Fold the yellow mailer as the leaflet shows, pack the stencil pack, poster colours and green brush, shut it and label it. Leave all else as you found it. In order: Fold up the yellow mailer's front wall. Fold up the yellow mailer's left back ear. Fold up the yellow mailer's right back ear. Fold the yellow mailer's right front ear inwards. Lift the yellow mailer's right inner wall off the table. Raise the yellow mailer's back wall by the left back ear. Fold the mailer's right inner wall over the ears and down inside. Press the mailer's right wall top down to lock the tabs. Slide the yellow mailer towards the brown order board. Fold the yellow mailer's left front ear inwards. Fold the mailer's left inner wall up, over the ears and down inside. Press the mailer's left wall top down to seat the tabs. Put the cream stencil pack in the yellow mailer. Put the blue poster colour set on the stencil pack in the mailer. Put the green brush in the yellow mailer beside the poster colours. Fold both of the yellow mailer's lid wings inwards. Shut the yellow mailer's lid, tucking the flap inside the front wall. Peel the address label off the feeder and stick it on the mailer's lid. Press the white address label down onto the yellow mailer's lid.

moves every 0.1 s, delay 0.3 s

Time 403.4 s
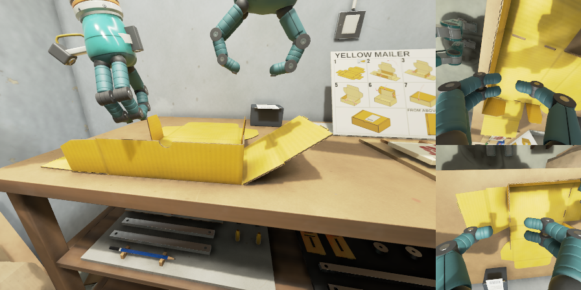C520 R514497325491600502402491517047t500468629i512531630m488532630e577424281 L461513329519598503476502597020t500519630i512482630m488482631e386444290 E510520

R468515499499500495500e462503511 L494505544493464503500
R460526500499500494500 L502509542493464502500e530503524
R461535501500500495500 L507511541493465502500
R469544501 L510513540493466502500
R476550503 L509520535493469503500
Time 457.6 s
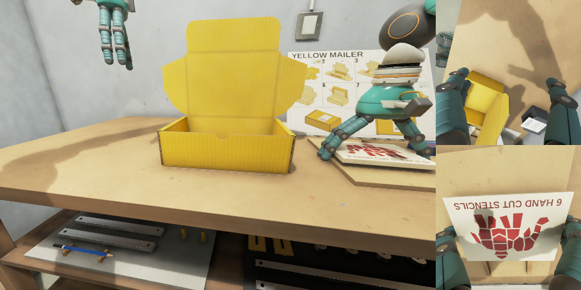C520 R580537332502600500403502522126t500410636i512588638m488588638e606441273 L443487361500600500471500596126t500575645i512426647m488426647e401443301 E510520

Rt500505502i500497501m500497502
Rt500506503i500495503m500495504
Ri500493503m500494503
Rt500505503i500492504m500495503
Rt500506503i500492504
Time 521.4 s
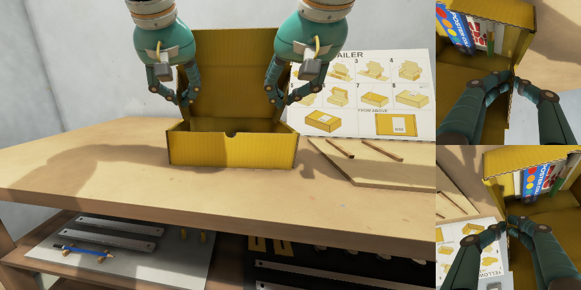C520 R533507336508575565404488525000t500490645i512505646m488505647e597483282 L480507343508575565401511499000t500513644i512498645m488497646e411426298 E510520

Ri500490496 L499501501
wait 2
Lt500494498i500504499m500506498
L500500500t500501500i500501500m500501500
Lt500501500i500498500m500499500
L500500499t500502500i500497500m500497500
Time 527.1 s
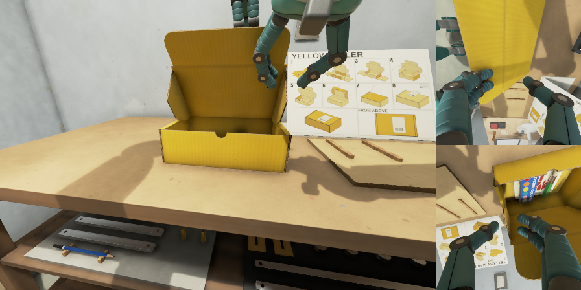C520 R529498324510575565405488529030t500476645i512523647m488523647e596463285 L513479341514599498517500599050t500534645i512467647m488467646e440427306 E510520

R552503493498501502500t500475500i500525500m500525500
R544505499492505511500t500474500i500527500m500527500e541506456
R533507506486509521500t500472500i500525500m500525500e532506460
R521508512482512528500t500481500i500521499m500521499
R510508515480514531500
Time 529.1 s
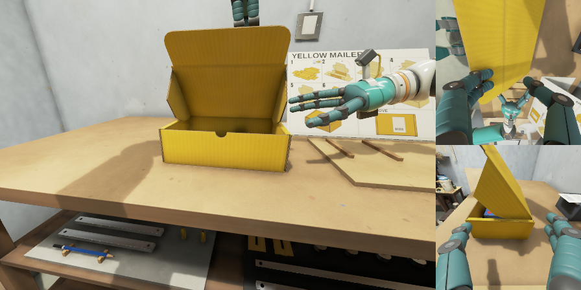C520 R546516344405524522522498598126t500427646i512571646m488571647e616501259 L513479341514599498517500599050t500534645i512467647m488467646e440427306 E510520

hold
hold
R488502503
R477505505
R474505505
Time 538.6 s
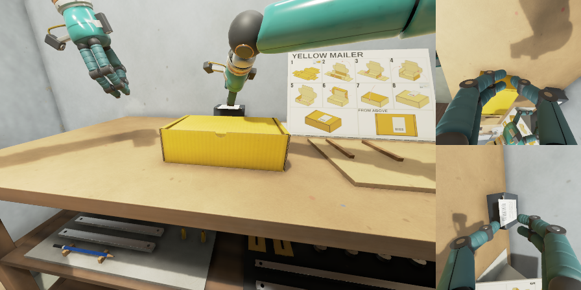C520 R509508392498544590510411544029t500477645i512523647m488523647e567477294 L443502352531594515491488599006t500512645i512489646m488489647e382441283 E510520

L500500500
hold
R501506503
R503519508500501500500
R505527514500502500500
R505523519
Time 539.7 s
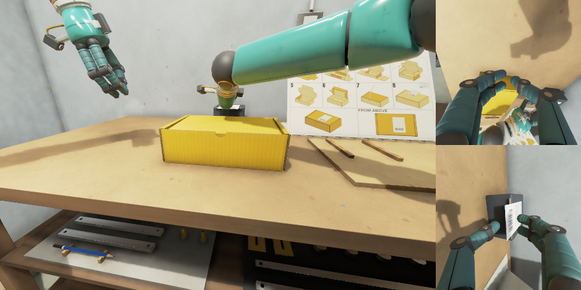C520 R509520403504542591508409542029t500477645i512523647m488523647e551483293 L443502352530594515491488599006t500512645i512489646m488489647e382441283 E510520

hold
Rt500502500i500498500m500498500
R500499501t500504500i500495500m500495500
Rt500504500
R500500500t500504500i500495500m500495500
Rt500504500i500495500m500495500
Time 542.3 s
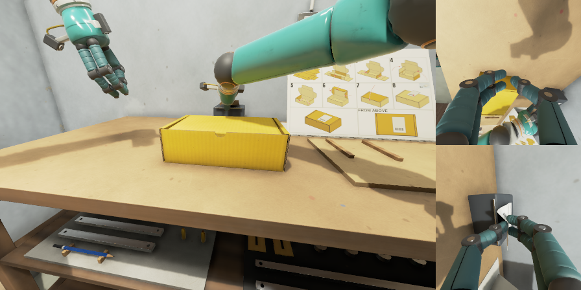C520 R510512409505532595506405532000t500493644i512505646m488505646e550481294 L443502352530594515491488599006t500512645i512489646m488489647e382441283 E510520

R500472498503500500500i500494497
R500482481500500500500
R500494465498500501500e536493501
R500500455496500501500t500507497m500494497e538495498
R500501449496500501500t500508496i500492496m500493497e534497497
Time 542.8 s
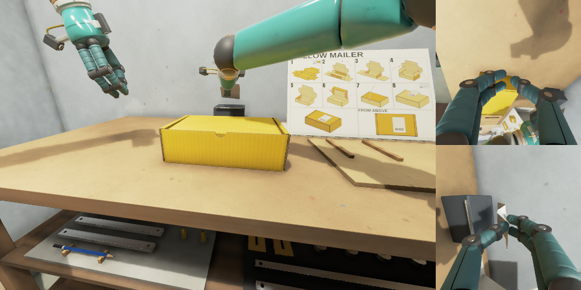C520 R510499406505525597505403525000t500493645i512505646m488505646e556476295 L443502352530594515491488599006t500512645i512489646m488489647e382441283 E510520

R500501445495499501500t500509495m500492496e532498495 L509500502501500499500
R500502444495499500500t500510495i500491496e526498495 L527500506501500498500
R500500445495500500500e520498496 L543500510501501498500
R499502444495500501500t500509496e516499496 L550500512501501498500
R499500445495500501500e512499497 L551500511502501497500
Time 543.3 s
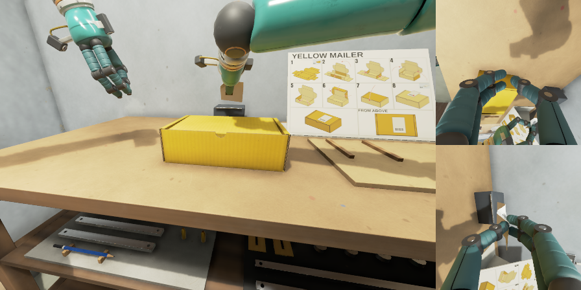C520 R510499378503532595506405531000t500493644i512505646m488504646e575474293 L449502353532593516490487599006t500512645i512489646m488489647e384440286 E510520

R499500447495500501500e507498498 L551499511502500497500
R499501450496500500500 L548500510501500497500
R500500455496500500500 L542499510502500497500e528498517
R500501467 L529501507
R499500484 L514500503
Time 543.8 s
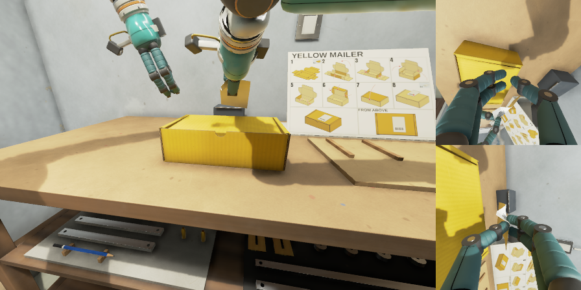C520 R509498349502539592507408539000t500493644i512505646m488504646e581474291 L476501359537591517491485599006t500512645i512489646m488489647e400440299 E510520

Rt500507497i500492496m500494497
R499501500499500500500t500505498i500494497m500495498 L499500500
hold
hold
R499511499 L517504497
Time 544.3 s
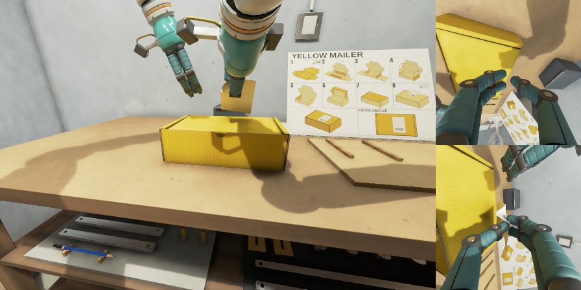C520 R509499340502542591507409541000t500493644i512505646m488504646e581474291 L484502361538591518491484598006t500512645i512489646m488489647e406439302 E510520

R499522497499501501500 L534508494
R500523494495501501500 L543510492500501500500e530498512
R499519491491500501500 L545511492
R498518490488500502500e501505499 L541513492
R498517491488500502500e501503500 L533517494
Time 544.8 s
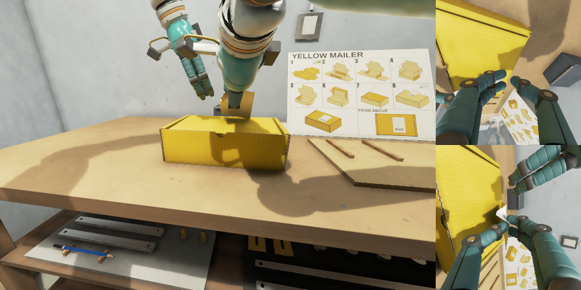C520 R509506338502545589508411545000t500493644i512505646m488504646e581479290 L496505359538591518491484598006t500512645i512489646m488489647e414439306 E510520

R499510495492500501500 L519518497
L507519498
L501517499
R500500500 L500516500
L500512500
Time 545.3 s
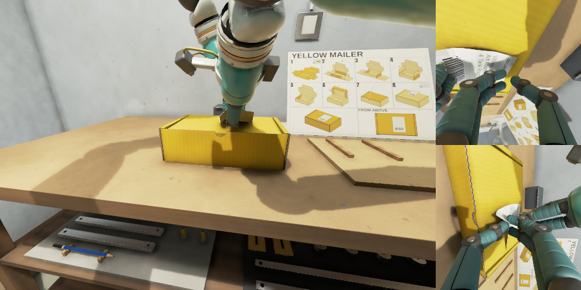C520 R508513335501558581510419558000t500493644i512505646m488504646e581480290 L511514356538591518491484598006t500512645i512489646m488489647e425443310 E510520

Rt500507497i500494497m500493497 Li500497503
Rt500509496i500493497m500492496
Rt500510495i500492496m500491496 Li500494505
Rt500508496i500494497m500493497 Li500493506
Rt500502499i500498499m500498499 Li500492506
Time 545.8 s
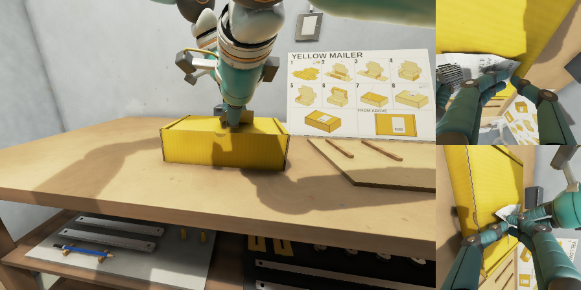C520 R508513335501558581510419558000t500493645i512504646m488505646e581481290 L512516356538591518491484598004t500512645i512493643m488489647e426444311 E510520

Rt500499500i500501500m500501500 Li500491506
Rt500498500i500502500m500502500 Li500489506
Rt500497500i500504500m500503500 Li500488506
Rt500496500i500505500m500505500 Li500487506
Rt500492500i500509500m500508500 Li500486507
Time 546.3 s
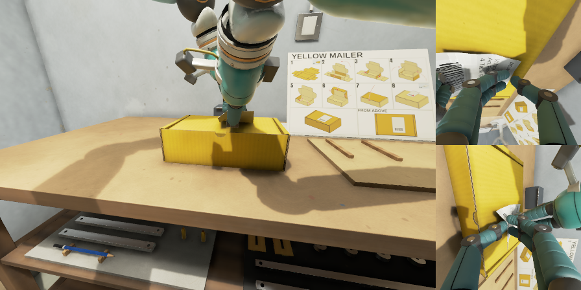C520 R508513335501558581510419558000t500491645i512505646m488506646e581481291 L512516356538591518491484598004t500512645i512494644m488489647e426444311 E510520

Rt500491500i500508501m500507500
Rt500492500 Li500485507
Li500484506
Li500483506
Rm500501500
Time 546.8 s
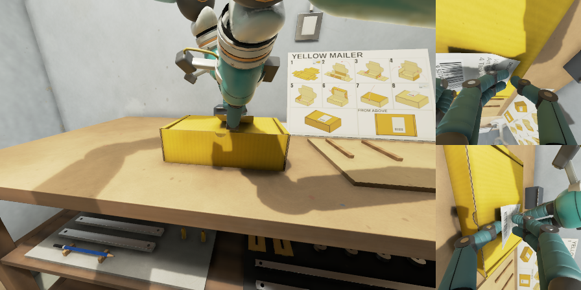C520 R508513335501558581510419558018t500480646i512515646m488515646e581481290 L512515356538591518491484598004t500512645i512493645m488489647e426444311 E510520

Rt500501500 L499511501i500482506
Rt500502500
Li500482506
Rt500502499 Li500481506
Rt500502499
Rt500502500 Li500480507
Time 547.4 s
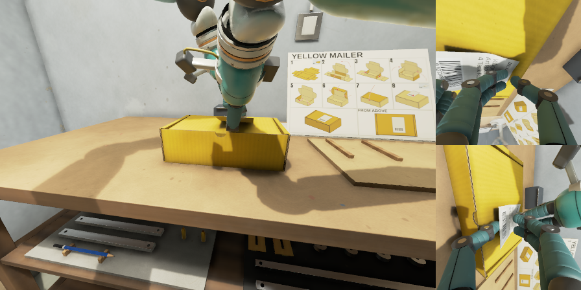C520 R508513335501558581510419558020t500479646i512515647m488516646e581481291 L511515356538590519491484598005t500512646i512492646m488489647e426444311 E510520

R501501502t500502500
Li500479507
Rt500501500
hold
Li500478507
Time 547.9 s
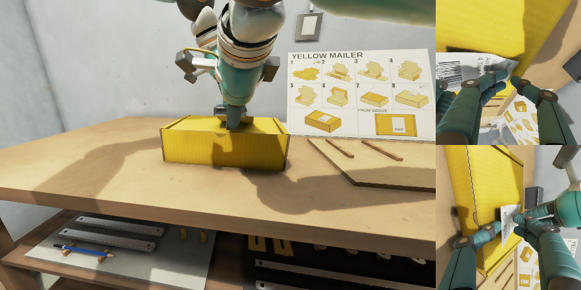C520 R508513335501558581510419558017t500482645i512515647m488516646e581481290 L511515357538590519491483598005t500512645i512491646m488489647e426444311 E510520

hold
R500500499 Li500477507
R499498494
R499497490
R498497486 Li500477506
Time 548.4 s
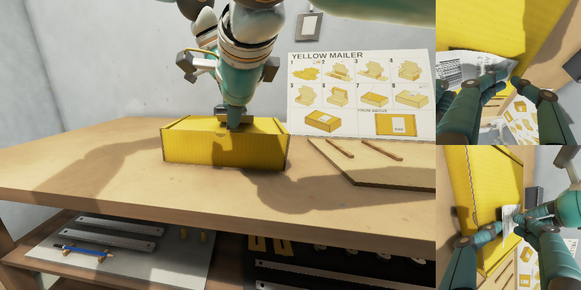C520 R508513335501558581510419558016t500482645i512515647m488516646e581481290 L511515357538590519491483598005t500512645i512491646m488489647e426444311 E510520

R496497483
R495497481 Li500483505
R499492482 Li500488505
R506483484 Li500494504
R522480495497500501500t500501500e522485495 Li500495504
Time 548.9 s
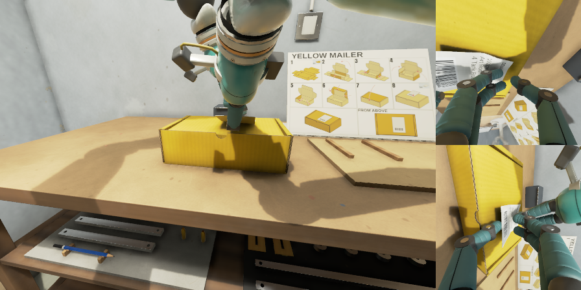C520 R508512330502558582510419557018t500480647i512515647m488516646e580481291 L512514356539591518491484598011t500512645i512479648m488489647e426443311 E510520

R537484503494500501500e540483487 Li500496503e502502501
R548487506492500501500e551485478 L497510503499500502500i500497503
R552489507491500502500e554486471 L497499501496500503500i500499503
R552490508491500502500e551486466 L497494493494502509500i500500502
R550490507491500501500e546485464 L497494480492506519500i500502500
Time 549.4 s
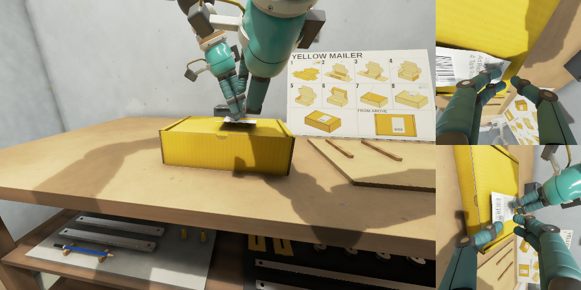C520 R519503325500562578511422562016t500483646i512515647m488516646e595475285 L512514356539591517491485599010t500512646i512481649m488489647e426443311 E510520

R546491505492500501500e538485465 L498498475492507522500i500507497
R538493505493501501500 L499506479493506519500i500508496
R524496504495501501500 L499511487495504513500
R510499502 L498515495i500503498
L499512499
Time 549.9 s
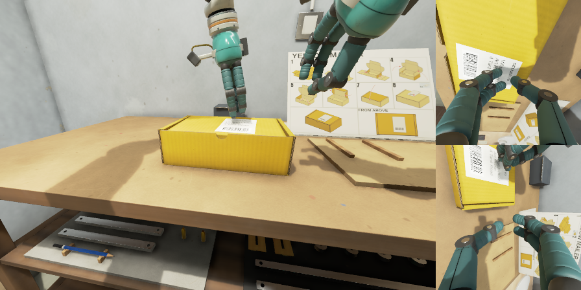C520 R546498328498574567513433573016t500483646i512516647m488516646e618467267 L510513347513599502501497600008t500512646i512484650m488489647e439439311 E510520

hold
Li500501500
hold
hold
hold
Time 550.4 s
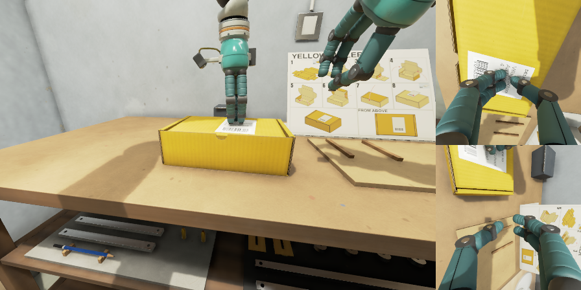C520 R550497328498576565514436575016t500483646i512515647m488516646e620467265 L509517345505600500504500600006t500512645i512488647m488489647e442441311 E510520

L499506499t500505501i500496500m500496500
L500507498t500515501i500486500m500487500
L500507497t500527500i500475499m500479500
L500506497t500539499i500466499m500475500
L499506499t500546497i500460496m500473499
L499506499t500540496i500478499m500480499
Lt500528496i500496501m500490500
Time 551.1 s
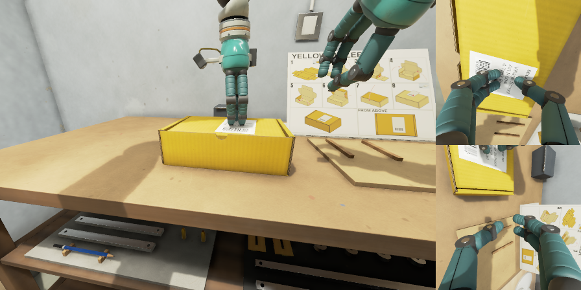C520 R550497328498576565514436575016t500483646i512515647m488516646e619467265 L509517344505600500504500600043t500530644i512467646m488471647e442441312 E510520

L500504497t500496502i500506502m500492500
Lt500483505i500507502m500492501
L500504497t500483504i500505501m500492500
L500504497t500485502i500505501m500498500
L500505496t500486502m500502500
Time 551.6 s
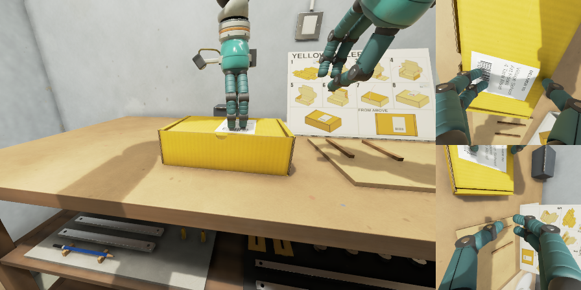C520 R550497328498576565514436575016t500483646i512515647m488516646e619467265 L509517343505600499504501600093t500561643i512450646m488453646e441441311 E510520

L501505496t500486501
L501505496t500488501i500504500
L500506495t500494501m500502500
L500505496t500493500i500505500m500506500
L500505496t500488500i500508500m500510500
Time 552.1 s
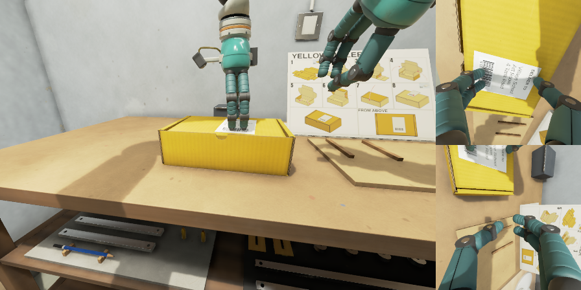C520 R550497328498576565514436575016t500483646i512515647m488516646e619467265 L510517342505600501504499600080t500550645i512454647m488452646e441440311 E510520

L500505495i500506500m500507500
L500504495t500491500i500506500e502499500
L500504495t500495500i500502500m500499500
Lt500499500i500499500m500498500
Lt500499500i500498500m500497500
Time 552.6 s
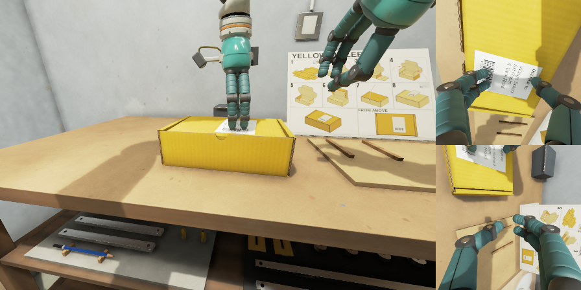C520 R550497328498576565514436575016t500483646i512515647m488516646e619467265 L510517341505600501504499600068t500545645i512460646m488461646e441439311 E510520

Lt500499500i500497500
Lt500500501m500498500
Rt500496500i500504500m500504500 Li500497500m500498500
Rt500488500i500513500m500512500 L500502499t500502501i500494501m500495501
Rt500480500i500520500m500520500 L500499500t500507500i500488501m500489500
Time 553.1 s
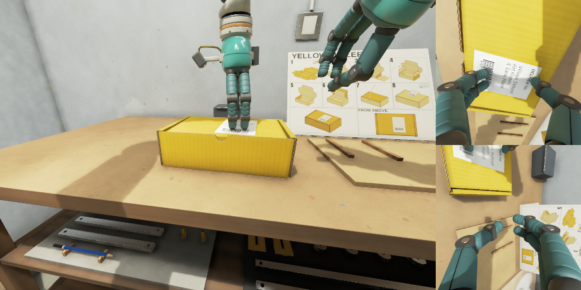C520 R550497328498576565514436575016t500483646i512515647m488516646e619467265 L510517340505600500504499600072t500548645i512459646m488458646e441439311 E510520

Rt500475500i500525500m500525500 L500496500t500510500i500486500m500486500
Rt500479500i500521500m500521500 L500491500t500509500i500489500
L500484500
L499478500
L491473501500498500500e491485494
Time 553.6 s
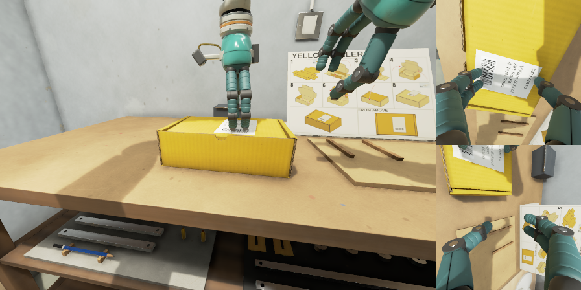C520 R550497328498576565514436575068t500456646i512541647m488542647e619467265 L509515340505600499504501600095t500557646i512445647m488444647e440438310 E510520

L480472502500496500500e482483492
Rm500501500 L462478502500493500500e467486491
L447488502499490500500e454491489
L441491503500489500500e451493486
L441492504500489500500e453498485
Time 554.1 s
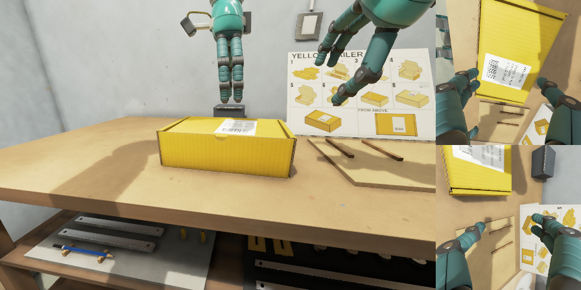C520 R550497328498576565514436575079t500451646i512547647m488547647e619467265 L500502340505600500497500600099t500559646i512442647m488442647e431431307 E510520

L442492504499489501500e455498481
L443492503499489501500
L451493502500490500500
L462495502500492500500
L479498501
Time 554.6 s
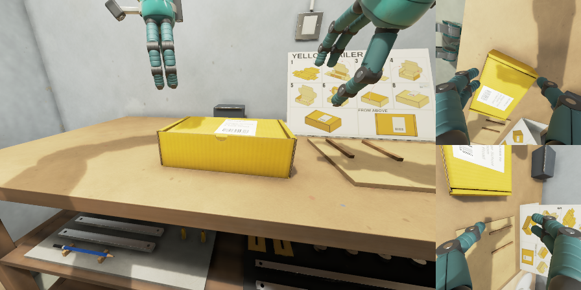C520 R550497328498576565514436575079t500451646i512547647m488548647e619467265 L468497342506600501476501597099t500559646i512442647m488442647e405429297 E510520

L493499501
hold
hold
hold
hold
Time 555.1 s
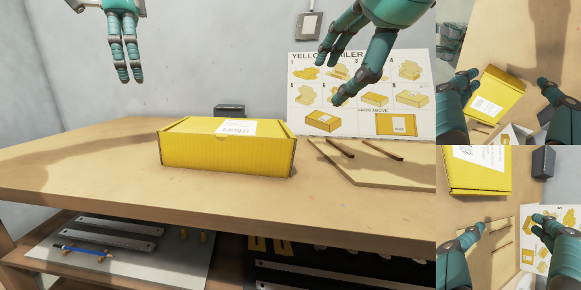C520 R550497328498576565514436575079t500451646i512547647m488548647e619467265 L457495343506600501470501595099t500559646i512442647m488442647e398430293 E510520

hold
R500500499
hold
hold
hold
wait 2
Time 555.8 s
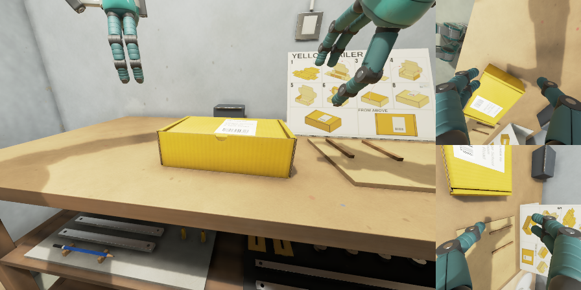C520 R550497328498576565514436575079t500451646i512547647m488548647e619467265 L457495343505600501470501595099t500559646i512442647m488442647e398430293 E510520

hold
hold
hold
hold
hold
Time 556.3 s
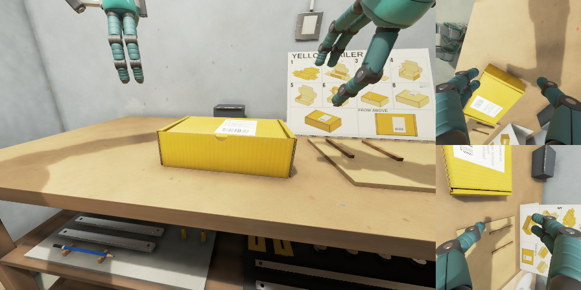C520 R550497328498576565514436575079t500451646i512547647m488548647e620467265 L457495343505600501470501595099t500559646i512442647m488442647e398430293 E510520

hold
hold
hold
hold
hold
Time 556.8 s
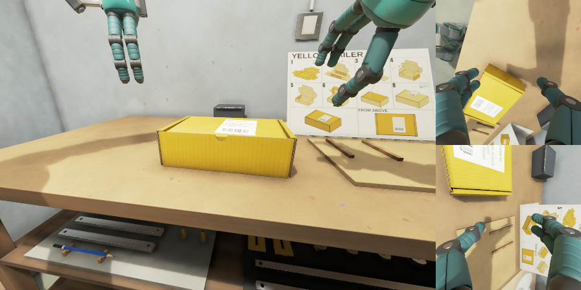C520 R550497328498576565514436575079t500451646i512547647m488548647e620467265 L457495343505600501470501595099t500559646i512442647m488442647e398430293 E510520

done
